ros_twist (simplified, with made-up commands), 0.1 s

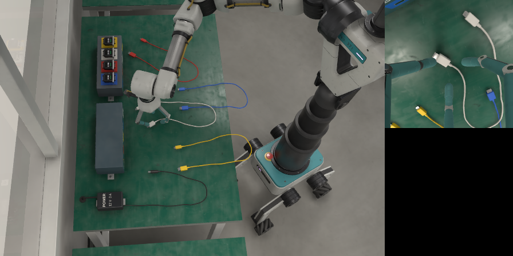R 582 -306 38, -12 -2 -99, -98 -15 12, 50, tips 0 -31 200, 27 16 199, -27 16 199. Base. Camera 941 398 1544, -28 -35 -89, -85 52 6

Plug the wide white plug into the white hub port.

twist: {linear: {x: -0.004, y: -0.003, z: -0.045}, angular: {x: 0.00, y: 0.01, z: -0.21}}
gripper: {position: 0.051}
thumb: {thumb_x: 0.000, thumb_y: 0.000, thumb_z: 0.000}
index: {index_x: 0.000, index_y: 0.000, index_z: 0.000}
middle: {middle_x: 0.000, middle_y: 0.000, middle_z: 0.000}
cmd_vel: {linear: {x: 0.000, y: 0.000}, angular: {z: 0.00}}
